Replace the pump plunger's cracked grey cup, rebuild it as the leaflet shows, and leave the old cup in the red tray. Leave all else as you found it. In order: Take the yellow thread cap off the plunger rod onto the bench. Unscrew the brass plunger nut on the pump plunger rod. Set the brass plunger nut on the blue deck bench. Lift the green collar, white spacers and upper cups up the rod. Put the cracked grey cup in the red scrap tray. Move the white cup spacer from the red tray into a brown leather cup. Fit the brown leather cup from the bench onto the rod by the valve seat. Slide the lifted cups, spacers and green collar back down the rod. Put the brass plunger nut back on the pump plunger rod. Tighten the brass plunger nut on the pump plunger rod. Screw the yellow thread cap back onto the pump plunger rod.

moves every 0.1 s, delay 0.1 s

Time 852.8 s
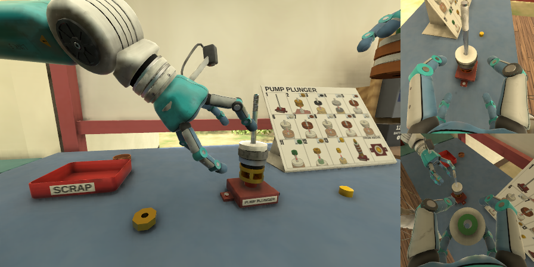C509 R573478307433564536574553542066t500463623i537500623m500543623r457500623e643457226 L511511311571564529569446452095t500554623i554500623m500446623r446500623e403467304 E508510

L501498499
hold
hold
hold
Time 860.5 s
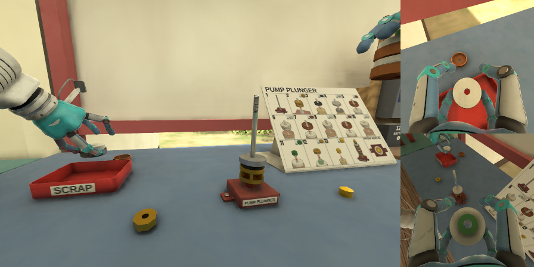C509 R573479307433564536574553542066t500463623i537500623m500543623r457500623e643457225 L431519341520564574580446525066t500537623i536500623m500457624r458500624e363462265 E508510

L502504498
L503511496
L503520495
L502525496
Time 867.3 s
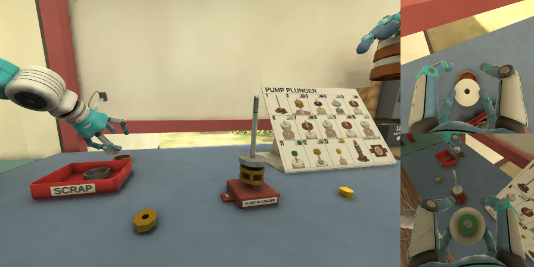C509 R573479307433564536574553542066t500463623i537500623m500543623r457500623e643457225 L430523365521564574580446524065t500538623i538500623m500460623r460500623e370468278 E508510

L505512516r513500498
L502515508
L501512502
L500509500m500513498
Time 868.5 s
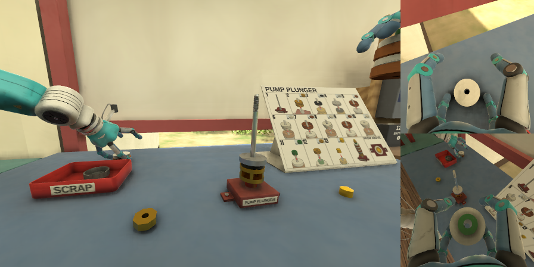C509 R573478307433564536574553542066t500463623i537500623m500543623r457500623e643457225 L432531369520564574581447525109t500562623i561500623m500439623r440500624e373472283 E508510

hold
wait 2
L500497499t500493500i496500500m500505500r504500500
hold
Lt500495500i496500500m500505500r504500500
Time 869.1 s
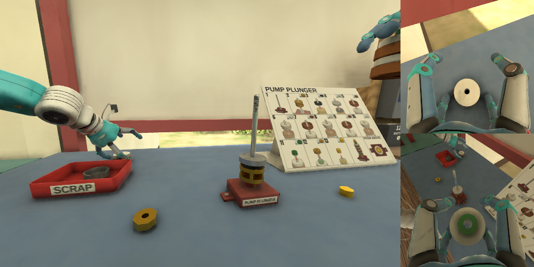C509 R573478307433564536574553542066t500463623i537500623m500543623r457500623e643457225 L432531369520564574581447525101t500557623i559500623m500442623r441500623e373472283 E508510

Li496500500m500504500r504500500
Li496500500m500503500r504500500
Lt500499500
Li496500500m500505500r504500500
Lt500490500i483500500m500518500r516500500
L500500500t500500499i501500500m500499500r499500500
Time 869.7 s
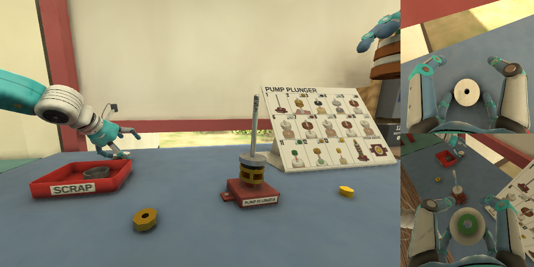C509 R573478307433564536574553542066t500463623i537500623m500543623r457500623e643457225 L432531369520564574581447525093t500554623i553500623m500448623r447500623e373472283 E508510

L500503502t500502500
L501505502t500497500i495500500m500505500r505500500
L501505501t500489500i489500499m500511499r511500499
L500503500500500499500t500487500m500511500
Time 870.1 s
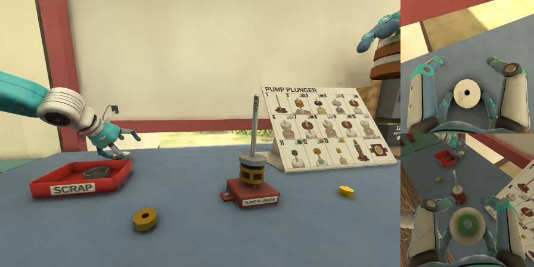C509 R573478307433564536574553542066t500463623i537500623m500543623r457500623e643457225 L432533370520564574581447525084t500550623i548500624m500453624r452500624e374474283 E508510

Lt500490500i495500500m500497500r498500500
Lt500496500i495500500m500497500
Lt500500499i499500500m500502500r502500500
L500500499t500495499i490500499m500513499r513500499
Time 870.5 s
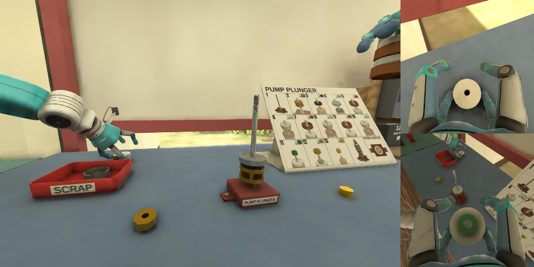C509 R573478307433564536574553542066t500463623i537500623m500543623r457500623e643457225 L432534370521564574580446525073t500539623i539500623m500453623r452500624e373474283 E508510

Lt500486496i480500494m500525495r525500495
Lt500479493i470500488m500535489r535500489
Lt500483494i476500490m500535489r535500489
Lt500511504i516500505m500507500r508500500
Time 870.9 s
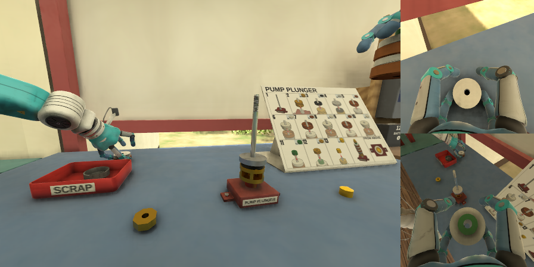C509 R573478307433564536574553542066t500463623i537500623m500543623r457500623e643457225 L432534370521564574580446525052t500523618i516500616m500457623r456500623e373474283 E508510

Li524500509m500508500r509500500
L500498500500499500500m500510500r510500500
Lt500505501m500512499r513500499
Lm500514499r514500499
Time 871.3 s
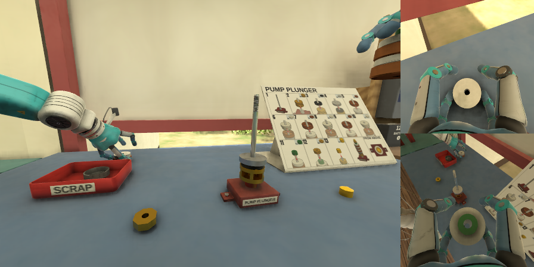C509 R573478307433564536574553542066t500463623i537500623m500543623r457500623e643457225 L432534370520564574580446525067t500536623i535500623m500456624r455500624e374474284 E508510

Lm500515499r516500499
Lm500516498r517500498
L500496499m500518498r518500498
L500492499m500519497r520500497
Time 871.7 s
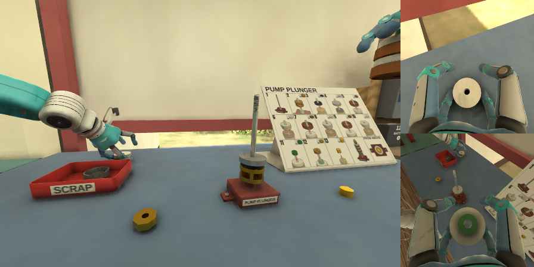C509 R573478307433564536574553542066t500463623i537500623m500543623r457500623e643457225 L432534370520564574580446525067t500537623i536500623m500456624r456500624e374474284 E508510

L500484498m500520496r521500496
L502475498500501500500m500521496r522500496
L508465495500503500500m500523495r523500495
L516458491498506501500m500524495r524500495e502474497
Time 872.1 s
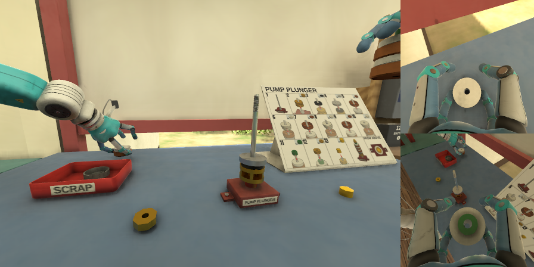C509 R573478307433564536574553542066t500463623i537500623m500543623r457500623e643457225 L434522369522565573581446523067t500537623i536500623m500456624r456500624e373469282 E508510

L524456486497508502500m500525494r525500494
L531458482497511502500m500526494r527500494
L534461481497512502500m500527493r528500493
L535462481498512502500m500528492r529500492
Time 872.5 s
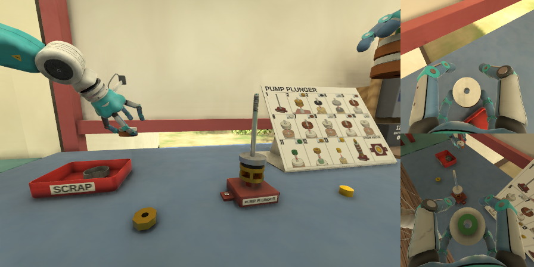C509 R573478307433564536574553542066t500463623i537500623m500543623r457500623e643457225 L446507363530568567585449514067t500537623i536500623m500457624r457500624e375459282 E508510

L536462480498513501500m500529492r530500492
L536462480498513500500m500530491r531500491
L536464480498513500500m500531491r532500491
L537466479499513500500m500532490r533500490
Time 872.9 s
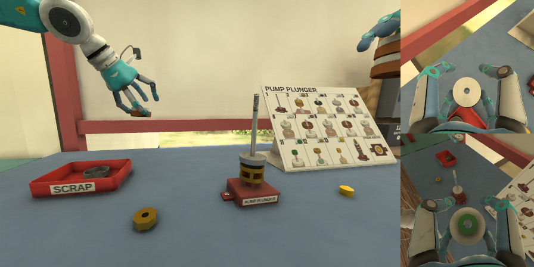C509 R573478307433564536574553542066t500463623i537500623m500543623r457500623e643457225 L462491354541570558587450499066t500537623i536500623m500457624r457500624e380453285 E508510

L539469478499513500500m500533489r534500489e516486509
L542473477499513500500m500534489r535500488e519487511
L544479476500514499500m500534488r536500488e520491512
L545485475501514498500m500535488r536500487e521495513
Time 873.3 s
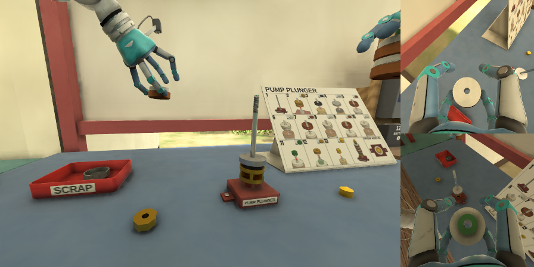C509 R573478307433564536574553542066t500463623i537500623m500543623r457500623e643457225 L483480343554570546584450479066t500537623i536500623m500457624r457500624e388448289 E508510

L546489474501513498500m500536487r537500486e524495514
L547494473501513498500m500537486r538500486e526497515
L547498473502513498500m500538486r539500486e526500515
L547500474502513497500e527500514
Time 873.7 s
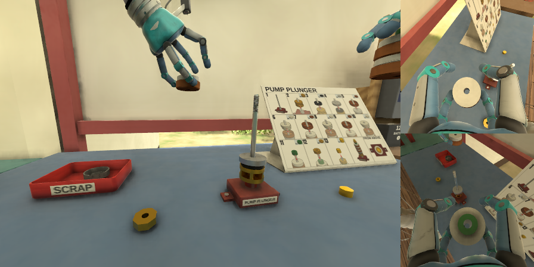C509 R573478307433564536574553542066t500463623i537500623m500543623r457500623e643457225 L501478334563568538578448465066t500537623i536500623m500457624r457500624e398447295 E508510

L547501474502512497500m500539485r540500485
L547501473502510497500m500540485
L543502475502507497500m500541485r541500484
L535503479m500541484
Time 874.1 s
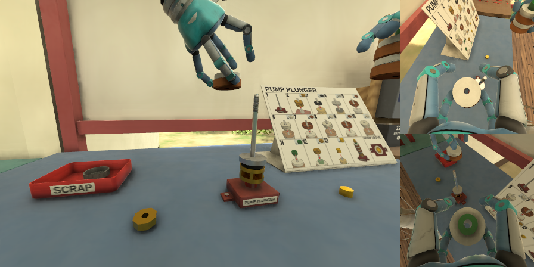C509 R573478307433564536574553542066t500463623i537500623m500543623r457500623e643457225 L521479323570564530569446452066t500537623i536500623m500457624r457500623e412447301 E508510

L526503485
L518501489500501500500
L510500493
hold
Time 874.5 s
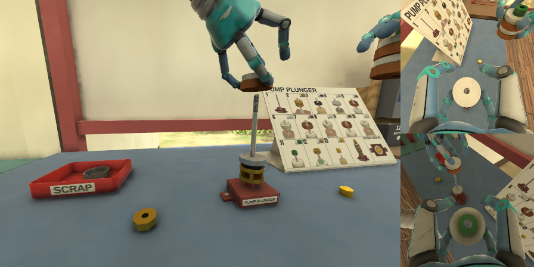C509 R573478307433564536574553542066t500463623i537500623m500543623r457500623e643457225 L530481318571564529569446451066t500537623i536500623m500457624r457500623e420447303 E508510

hold
hold
L498501499
L497504499
L498506499
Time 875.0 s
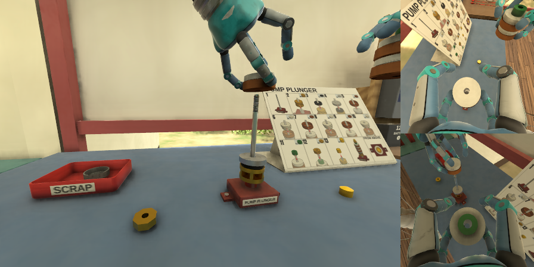C509 R573478307433564536574553542066t500463623i537500623m500543623r457500623e643457225 L529481318571564529568446451066t500537623i536500623m500457624r457500623e420448303 E508510

L499506499
hold
hold
hold
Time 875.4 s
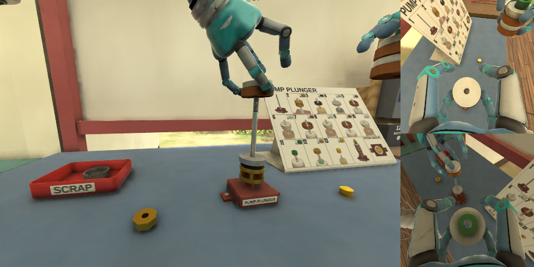C509 R573478307433564536574553542066t500463623i537500623m500543623r457500623e643457225 L529484318571564529568446451066t500537623i536500623m500457624r457500623e420448303 E508510

L500507499
L500517499e501505502
L499527499
L500532498
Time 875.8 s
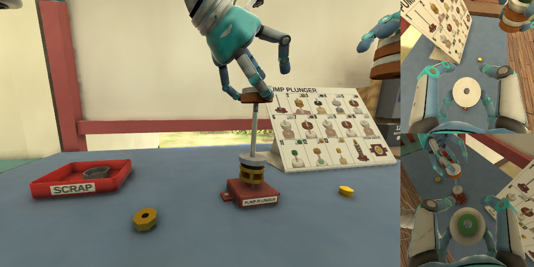C509 R573478307433564536574553542066t500463623i537500623m500543623r457500623e643457225 L529489318571564529569446451066t500537623i536500623m500457624r457500623e420451304 E508510

L500536499
L500535499
L499532499
L499527498
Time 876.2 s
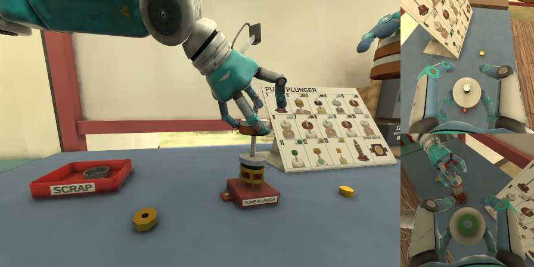C509 R573478307433564536574553542066t500463623i537500623m500543623r457500623e643457225 L529506318571564529569446451066t500537623i536500623m500457624r457500623e421462307 E508510

L499519499
L500510499t500506500i506500500m500537487r537500487e502505501
L500504499t500514500i514500500m500529491r529500491
L500499499501500500500t500522500i522500500m500521497r520500497
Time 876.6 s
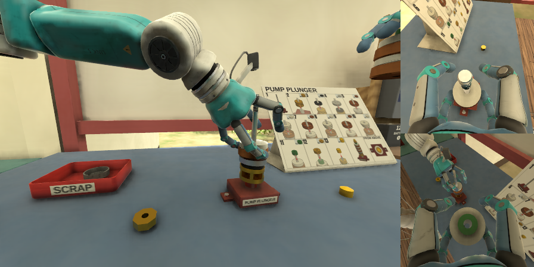C509 R573478307433564536574553542066t500463623i537500623m500543623r457500623e643457225 L529512318571564529569446451069t500540623i539500623m500457624r457500624e421465308 E508510

Lt500519500i520500500m500515499r515500499
Lm500512500r512500500
Lm500509501r509500501
Lm500506501r506500501
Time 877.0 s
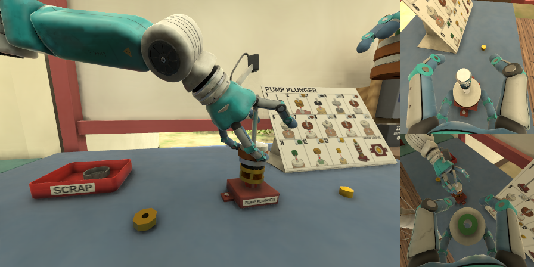C509 R573478307433564536574553542066t500463623i537500623m500543623r457500623e643457225 L529512318571564529569446451092t500561623i560500624m500456625r456500624e421465308 E508510

Lm500503501r502500501
Lm500501500r499500500
Lm500497500r496500500
Lt500494500i494500500m500501499r500500499
L500499499m500499498r499500499
L500497499m500498498r498500498
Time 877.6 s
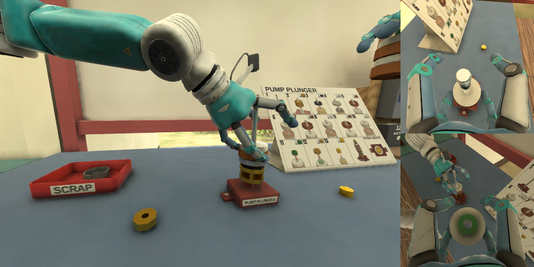C509 R573478307433564536574553542066t500463623i537500623m500543623r457500623e643457225 L529512318571564529569446451090t500557623i557500623m500454625r453500625e421465308 E508510

Lm500496498r496500498
Lm500495499r494500499
Lm500494500r493500500
Lm500494500
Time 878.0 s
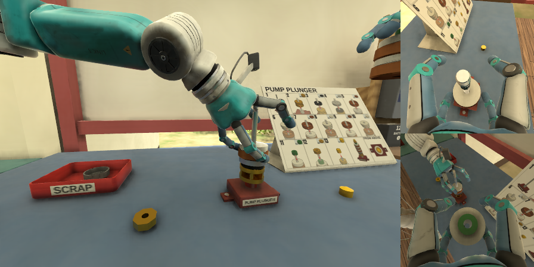C509 R573478307433564536574553542066t500463623i537500623m500543623r457500623e643457225 L529512318571564529569446451094t500556623i556500623m500449623r448500623e421465308 E508510

L499499499r497500500
L493498497
L486498494
L475497489
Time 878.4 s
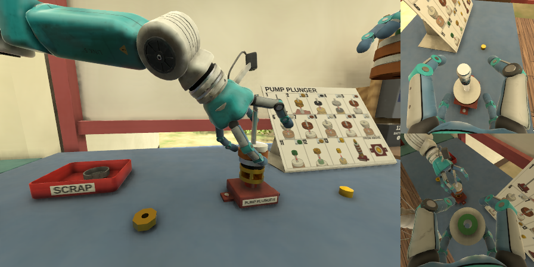C509 R573478307433564536574553542066t500463623i537500623m500543623r457500623e643457225 L525512316571564529569446451097t500555623i556500623m500445623r445500623e418465307 E508510

L465496485499500500500t500495500i496500500m500504500r503500500
L456495482t500487500i489500500m500512500r511500500e458493486
L452497481498499502500i489500500m500512500r511500500
L455501482494496506500i489500500m500512500r511500500
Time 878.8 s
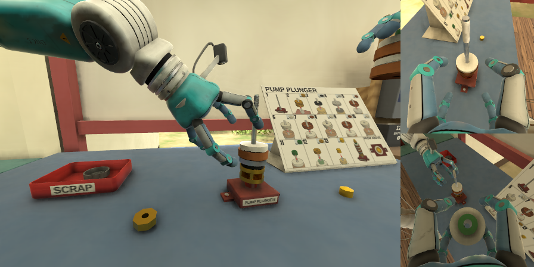C509 R573478307433564536574553542066t500463623i537500623m500543623r457500623e643457225 L508511310570565529570446452078t500545624i547500623m500453623r453500623e401463302 E508510

R499498499 L462505485489494510500t500497500i488500500m500512500r512500500
R493499501 L472507489487492512500t500498500i488500500m500512500r512500500
R483500504 L479508491487491512500t500492500i493500500m500505500r507500500
R472500506 L483509494488491513500t500490500i494500500m500505500r506500500
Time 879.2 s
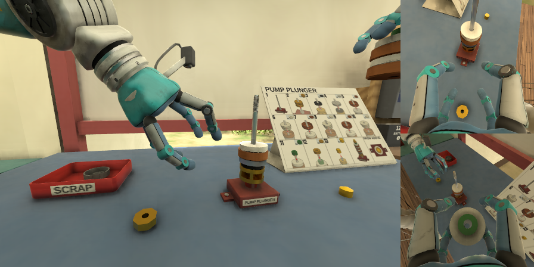C509 R569479308433564536574553542066t500463623i537500623m500543623r457500623e643458228 L495515304556580523582451470061t500540624i535500623m500465623r465500624e395457298 E508510

R464500508 L485509495488491513500t500496499i494500499m500506499r507500499e509488501
R460501509500501499500 L487509495489491513500t500490497i482500495m500519495r519500495
R459500509 L488509495490490513500t500495499i494500499m500505499r506500499
R459500509 L488510495490490513500t500489497i488500496m500511496r511500496
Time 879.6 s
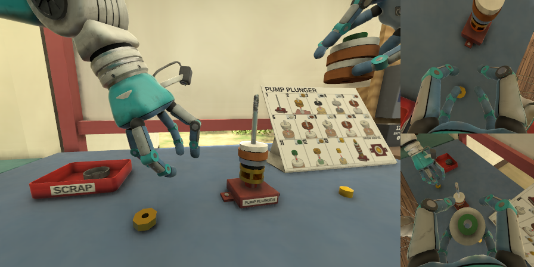C509 R553480312434565537574553541066t500463623i537500623m500543623r457500623e639458242 L489519302537592515593464489039t500529622i523500621m500477621r477500621e400453298 E508510

R459500509499500500500 L488510496491489514500t500502501i508500502m500491502r491500502
R459501509 L488510495492489514500i509500502
R460502509e478494531 L488509495492489514500t500506502
R464502508 L487509495493490513500
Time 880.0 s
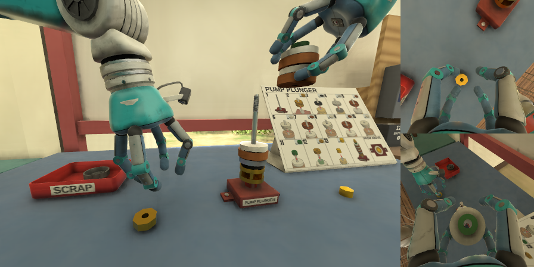C509 R535481317433565536574553540066t500463623i537500623m500543623r457500623e630457257 L483524300515599506598484509047t500531623i530500623m500470623r470500623e406452301 E508510

R469501506 L489508496494491512500
R477501504 L492506497496493510500
R486500503 L495503497498495507500
R493499500
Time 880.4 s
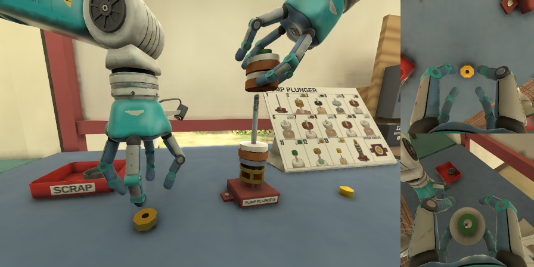C509 R524482319433565536574553540066t500463623i537500623m500543623r457500623e623456265 L479528299500600500598500520050t500532623i532500623m500468623r469500623e410452302 E508510

hold
L500499499500500500500
hold
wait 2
R500502499 L500506499500501500500t500498499i497500499m500503499r503500499
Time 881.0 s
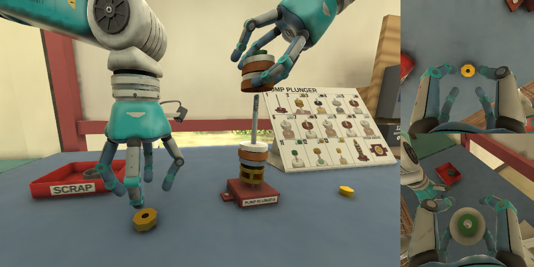C509 R524482319433565536574553540066t500463623i537500623m500543623r457500623e623456265 L479528299500600500598500520050t500532623i532500623m500468623r469500623e411452302 E508510

R501505499 L500514498t500492498i489500497m500511497r512500497
R501507499 L500521497500502500500t500497499i496500499m500504499r504500499
R500505499 L500523497t500492498i489500497m500511497r511500497e504513505
R500502498 L500519498500502500500t500499502i499500502m500501502r501500502e504510504
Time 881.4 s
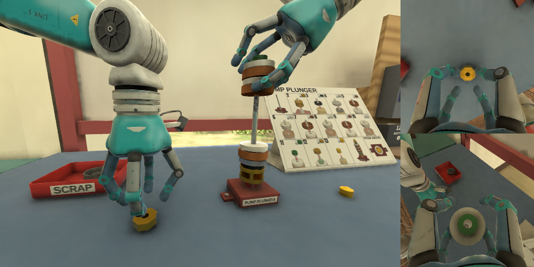C509 R524485319433565536574553540066t500463623i537500623m500543623r457500623e623457265 L479535298500600500598500518039t500527622i525500621m500475621r475500621e412457304 E508510

L500512498t500499502i499500502r501500502e504505502
L500505498t500499501i500500502m500500502r500500502e502502501
Lt500496501i497500501m500497501r497500501e500503501
Lt500495500i496500500
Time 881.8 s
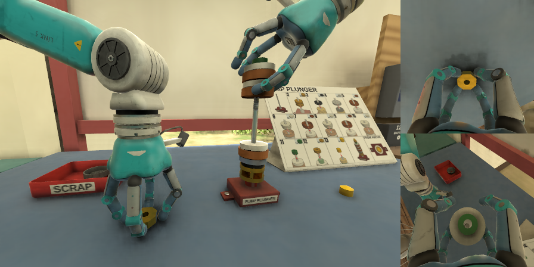C510 R524485319433565536574553540066t500463623i537500623m500543623r457500623e623457265 L479540298500600500599500517034t500524623i523500623m500476623r477500623e413459305 E508510

R499499499 Lt500495500i495500500
Li497500500r499500500
Lt500493497i490500496m500511496r512500496
Lt500489494i483500491m500519492r520500491
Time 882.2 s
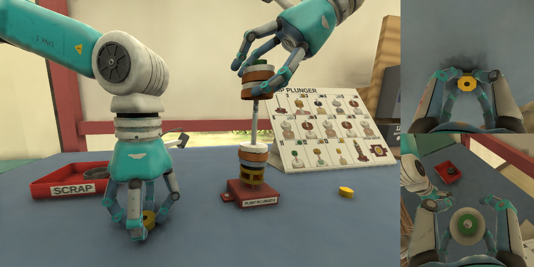C509 R524486319433565536574553540066t500463623i537500623m500543623r457500623e623458265 L479540298500600500599500517032t500519623i520500624m500474623r475500623e413459305 E508510

Lr519500492
R500501499 Lt500488494i481500490m500520492r520500491
R500506499 Lt500487493i480500489m500522490r522500489
R500509498
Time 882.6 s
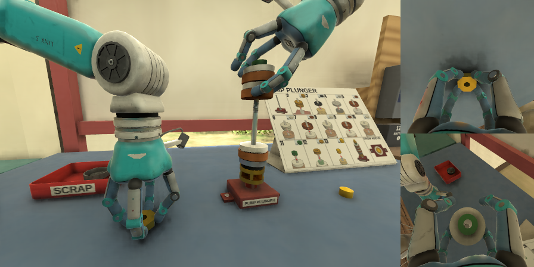C509 R524487319433565536574553541066t500463623i537500623m500543623r457500623e623458265 L479540298500600500599500517028t500518622i518500622m500477623r477500623e413459305 E508510

R500510498
R500509499
R500508499
R500505499
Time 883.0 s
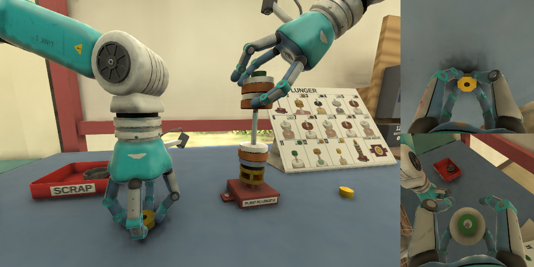C509 R524491319433565536574553541066t500463623i537500623m500543623r457500623e624461266 L479540298500600500599500517028t500518622i518500622m500477623r477500623e413459305 E508510

hold
hold
R500501499 L500495500
R500503499 L500490500
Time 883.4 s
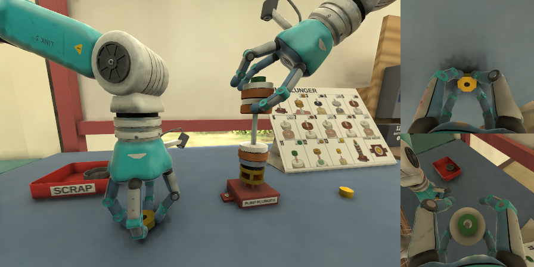C509 R524493319433565536574553541066t500463623i537500623m500543623r457500623e624461266 L479540298500600500599500517028t500518622i518500622m500477623r477500623e413459305 E508510

R499505499 L499483499500498500500
R499506499 L499477498500495500500
R500507499 L499470498500490500500t500485492i477501486m501525487r525501487
R500506499 L498467499500485500500t500483491i474501484m501527485r528501485
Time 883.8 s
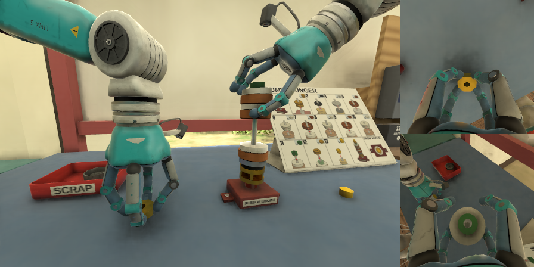C509 R524496319433565536574553541066t500463623i537500623m500543623r457500623e624463266 L479533298500600500597500522028t500518622i518500622m500477622r477500623e411454303 E508510

R500506498 L497468499500482500500t500481489i472501481m501530482r530501482e493478490
R500507499 L496473498500481500500i472501482m501530483r530501482
R500509499 L497476497500481500500i472501482m501530483r530501482
R500511499e499502501 L497477498500481500500i472501482m501529483r530501482
